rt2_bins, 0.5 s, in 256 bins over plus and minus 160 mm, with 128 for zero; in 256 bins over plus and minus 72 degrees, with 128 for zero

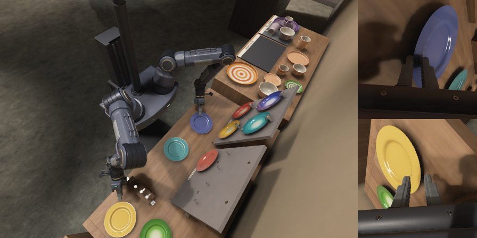R 308 -509 59, 47 -48 -74, -52 53 -67, 22. L 329 260 38, 46 -47 -75, 52 -54 66, 12. Base. Camera 589 -441 1147, -27 43 -86, 78 62 6

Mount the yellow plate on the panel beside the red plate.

0 128 128 128 128 128 128 205 143 115 201 130 124 115 255 128 128 128
